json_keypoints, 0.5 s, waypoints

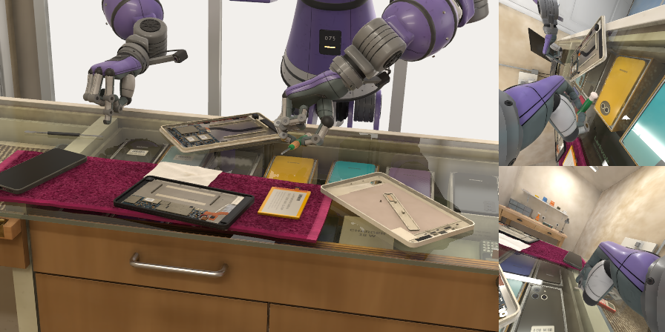R 649 -342 35, 57 -2 -82, 78 -31 55, 0, tips 21 44 80, 18 46 124, 6 43 74, -10 40 66. L 686 15 29, 53 -13 -84, 23 97 0, 2, tips 18 -34 106, 18 -58 108, 6 -44 64, -10 -42 57. Camera 1964 187 538, -90 -18 -39, -20 98 2
{"right": {"points": [580.5, -338.9, 133.4, 641.3, -338.8, 29.4, 656.8, -345.0, 40.4], "thumb": [21.1, 44.1, 80.3], "index": [17.7, 46.2, 124.0], "middle": [6.2, 43.4, 74.4], "ring": [-10.0, 40.1, 66.3]}, "left": {"points": [622.6, 30.4, 129.3, 688.9, 26.1, 28.8, 683.9, 4.7, 28.8], "thumb": [17.6, -34.0, 106.3], "index": [18.4, -57.5, 107.8], "middle": [6.4, -44.4, 64.4], "ring": [-9.8, -42.2, 57.1]}}

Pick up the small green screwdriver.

{"right": {"points": [580.6, -338.9, 133.6, 641.3, -338.9, 29.6, 656.8, -345.0, 40.6], "thumb": [21.4, 43.8, 80.9], "index": [17.5, 47.3, 124.8], "middle": [6.1, 43.3, 74.9], "ring": [-10.1, 40.2, 66.5]}, "left": {"points": [618.8, -3.1, 161.4, 665.9, -11.6, 50.8, 663.8, -31.3, 53.3], "thumb": [17.8, -37.3, 104.8], "index": [19.0, -53.8, 106.2], "middle": [6.4, -44.4, 64.5], "ring": [-9.8, -41.9, 56.5]}}
